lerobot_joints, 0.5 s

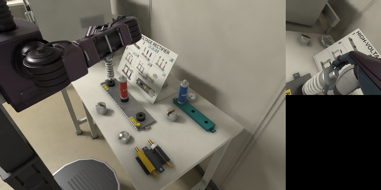R joints 92 0 -109 94 51 -68 92, 488 148 187, 1 0 -100, 97 26 1, 38, tips 12 15 104, 20 65 105, 5 65 105, -9 36 47, -18 35 43. Torso joints 708. Base. Camera -66 -604 701, 56 50 -66, 66 -75 -1
{"j1.pos": 91.9, "j2.pos": 0.3, "j3.pos": -109.0, "j4.pos": 93.8, "j5.pos": 50.8, "j6.pos": -67.9, "j7.pos": 92.4, "grip.pos": 47, "thumb_x.pos": 12.2, "thumb_y.pos": 14.9, "thumb_z.pos": 104.4, "index_x.pos": 20.5, "index_y.pos": 65.5, "index_z.pos": 105.3, "middle_x.pos": 5.2, "middle_y.pos": 65.0, "middle_z.pos": 105.1, "ring_x.pos": -8.8, "ring_y.pos": 35.7, "ring_z.pos": 46.7, "little_x.pos": -18.3, "little_y.pos": 34.8, "little_z.pos": 42.7, "t1.pos": 708.1, "forward.pos": 0.0, "left.pos": 0.0, "turn_left.pos": 0.0}

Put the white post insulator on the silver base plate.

{"j1.pos": 90.5, "j2.pos": 0.1, "j3.pos": -109.6, "j4.pos": 93.3, "j5.pos": 49.2, "j6.pos": -67.6, "j7.pos": 93.0, "grip.pos": 28, "thumb_x.pos": 13.3, "thumb_y.pos": 29.5, "thumb_z.pos": 101.5, "index_x.pos": 19.5, "index_y.pos": 58.1, "index_z.pos": 104.4, "middle_x.pos": 5.2, "middle_y.pos": 58.9, "middle_z.pos": 103.5, "ring_x.pos": -8.6, "ring_y.pos": 35.5, "ring_z.pos": 46.9, "little_x.pos": -17.8, "little_y.pos": 34.0, "little_z.pos": 43.5, "t1.pos": 708.2, "forward.pos": 0.0, "left.pos": 0.0, "turn_left.pos": 0.0}
